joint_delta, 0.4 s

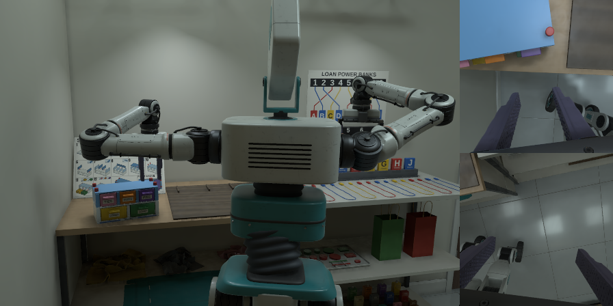R joints 129 57 -106 101 -66 103 -136, 419 -300 1138, 0 0 -100, 0 -100 0, 128. L joints 91 102 -72 120 -81 106 50, 284 473 1047, 1 1 -100, 51 -86 0, 52. Torso joints 386. Base. Camera -1116 8 1416, 98 12 -19, 12 -99 1

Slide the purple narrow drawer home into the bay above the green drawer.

L511500527507525535514500 B500500500
